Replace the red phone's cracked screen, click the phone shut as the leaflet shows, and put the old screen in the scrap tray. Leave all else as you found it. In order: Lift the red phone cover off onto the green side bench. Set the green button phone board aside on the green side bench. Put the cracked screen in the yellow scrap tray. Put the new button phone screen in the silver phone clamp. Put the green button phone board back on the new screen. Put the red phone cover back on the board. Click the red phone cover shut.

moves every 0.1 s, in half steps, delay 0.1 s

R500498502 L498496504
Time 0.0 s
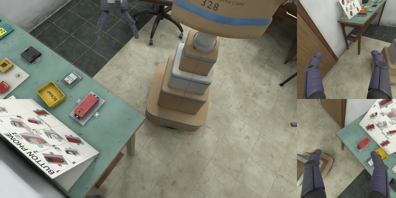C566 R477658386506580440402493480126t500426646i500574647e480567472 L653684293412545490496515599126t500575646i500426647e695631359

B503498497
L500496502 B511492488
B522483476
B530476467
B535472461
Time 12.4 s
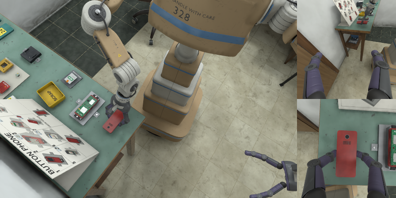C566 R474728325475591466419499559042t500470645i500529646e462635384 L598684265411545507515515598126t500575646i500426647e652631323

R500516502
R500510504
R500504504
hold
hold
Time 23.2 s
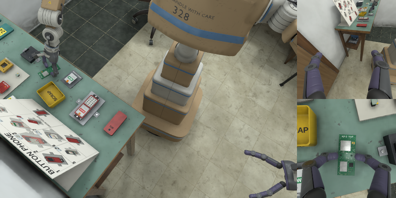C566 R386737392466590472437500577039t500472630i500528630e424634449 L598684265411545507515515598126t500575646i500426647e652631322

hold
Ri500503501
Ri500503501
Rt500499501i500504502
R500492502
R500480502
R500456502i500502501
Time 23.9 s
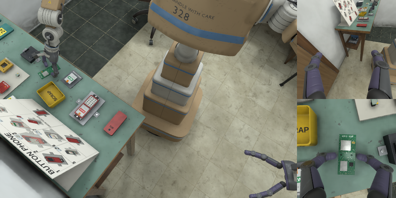C566 R386736392466590472437500577048t500468631i500533632e424634449 L598684265411545507515515598126t500575646i500426647e652631322

R500428502t500500499i500498499
R515418488500498500500
R536430463500494500500
R553454439500492500500
R564478426500490500500
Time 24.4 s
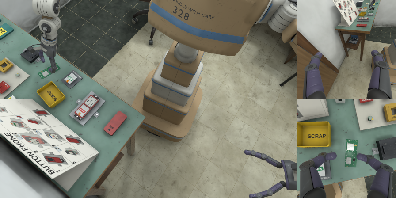C566 R390720387467590471435501576046t500468630i500532631e424628454 L598684266411545507515515598126t500575646i500426647e652631322

R571492421500490500500
R573498423500490500500
R573498421500488500500
R571498423500488500500
R573496421500488500500e518496411
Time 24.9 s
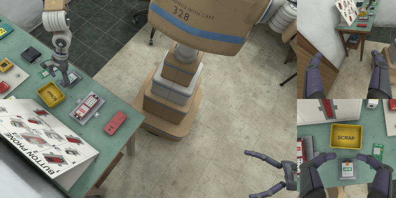C566 R408719366470590468428500569046t500468630i500532631e424628438 L598684265411545507515515598126t500575646i500426647e652631322

R571496423500490500500
R571496419500490500500
R571498421500490500500
R568498425500490500500
R564500432500490500500
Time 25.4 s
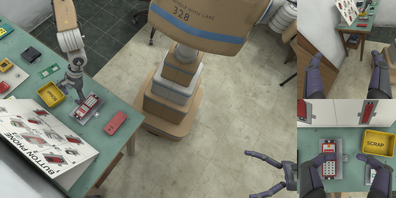C566 R426719345473590465422500562046t500468630i500532631e430628417 L598684265411545507515515598126t500575646i500426647e652631322

R548506450500492500500
R527516473
R507518493498498500500
R500510502
hold
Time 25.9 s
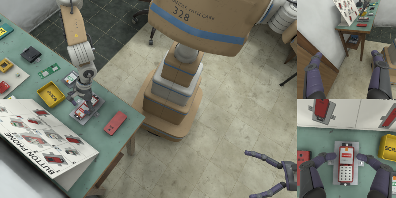C566 R435722335474590464419500558046t500468630i500532631e437631405 L598684265411545507515515598126t500575646i500426647e652631323

hold
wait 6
R498498504
hold
hold
hold
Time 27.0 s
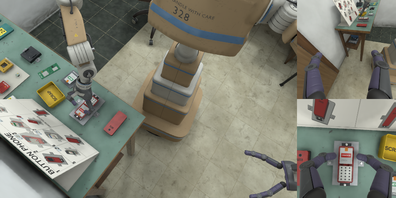C566 R435723335474590464419500558046t500468630i500532631e437631405 L598684265411545507515515598126t500575646i500426647e652631323

R498508502t500500501i500499500
R498518502t500502500i500495498
R498526504t500500501i500499500
R498530504t500503498i500495498
R498524504500500498500t500502500i500499501
R500516504
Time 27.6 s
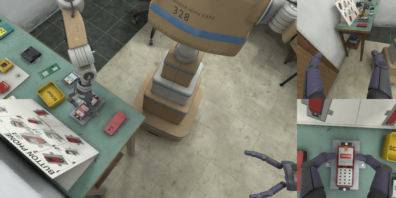C566 R434728335474590464419500558043t500469630i500529630e438634405 L598684265411545507515515598126t500575646i500426647e652631323

R500506502500500500500
hold
hold
hold
hold
Rt500510500i500495500
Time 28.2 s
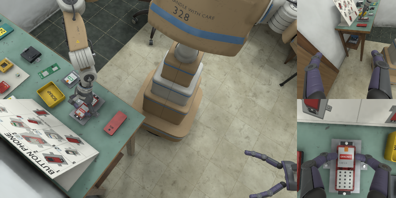C566 R434730335474590464419500558040t500471630i500528631e438636404 L598684265411545507515515598126t500575646i500426647e652631323

hold
Rt500499499i500498499
Rt500500497i500493497
Rt500503496i500489495
Rt500505497i500488495
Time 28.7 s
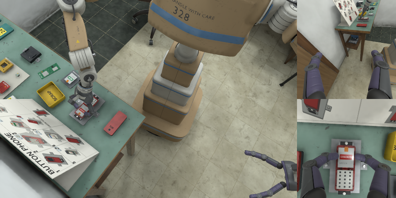C566 R434730335474590464419500558037t500473630i500527631e438636404 L598684265411545507515515598126t500575646i500426647e652631323

Ri500492497
Rt500507498i500490497
R500494504
R500486504
R497470504500502500500t500507497
